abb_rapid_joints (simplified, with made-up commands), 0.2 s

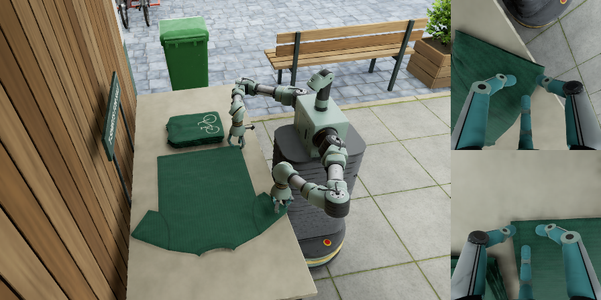R joints 88 44 -88 122 -127 111 164, 414 -184 839, 0 0 -100, 53 85 0, 40, tips 0 -28 147, 24 14 147, -24 14 147. L joints 111 73 -115 141 -121 98 -147, 308 316 839, 0 0 -100, -100 7 0, 39, tips 0 28 147, 24 -14 146, -24 -14 146. Torso joints 256. Base. Camera 694 1316 2117, -10 -75 -65, -99 17 -4
T_ROB_R: MoveAbsJ [87.8,44.4,-88.2,122.2,-127.3,110.8,164.0], v10, fine, tool0;
T_ROB_R: g_MoveTo 39.5;
T_ROB_R: Set_thumb [0.0,-27.9,146.6];
T_ROB_R: Set_index [24.0,13.9,146.7];
T_ROB_R: Set_middle [-23.9,13.8,146.6];
T_ROB_L: MoveAbsJ [110.7,72.7,-115.5,141.3,-120.7,98.2,-146.5], v10, fine, tool0;
T_ROB_L: g_MoveTo 39.5;
T_ROB_L: Set_thumb [0.0,28.1,146.7];
T_ROB_L: Set_index [23.8,-13.9,146.5];
T_ROB_L: Set_middle [-23.7,-13.9,146.5];
Set_torso [256.3];
Set_base [0.0,0.0,0.0];

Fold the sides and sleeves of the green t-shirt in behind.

T_ROB_R: MoveAbsJ [86.2,44.4,-88.7,121.9,-128.5,109.6,164.3], v50, fine, tool0;
T_ROB_R: g_MoveTo 39.9;
T_ROB_R: Set_thumb [0.0,-28.2,146.6];
T_ROB_R: Set_index [24.3,14.1,146.8];
T_ROB_R: Set_middle [-24.2,14.1,146.7];
T_ROB_L: MoveAbsJ [108.5,72.0,-116.0,141.5,-122.4,96.3,-144.5], v60, fine, tool0;
T_ROB_L: g_MoveTo 39.8;
T_ROB_L: Set_thumb [0.0,28.3,147.0];
T_ROB_L: Set_index [24.1,-14.1,146.6];
T_ROB_L: Set_middle [-24.0,-14.2,146.6];
Set_base [0.1,0.0,0.0];
